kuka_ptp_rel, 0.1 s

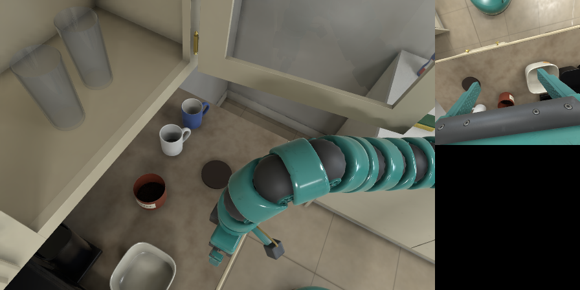R joints 34 37 -36 6 24 -39 47, 643 55 1188, 0 0 -100, 0 100 0, 110. Torso joints 760. Camera 636 238 1822, 18 -50 -85, -88 -47 9

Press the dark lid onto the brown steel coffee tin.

PTP_REL {A1 0.03, A2 -0.03, A3 0.01, A4 0.06, A5 0.03, A6 -0.05, A7 0.02}
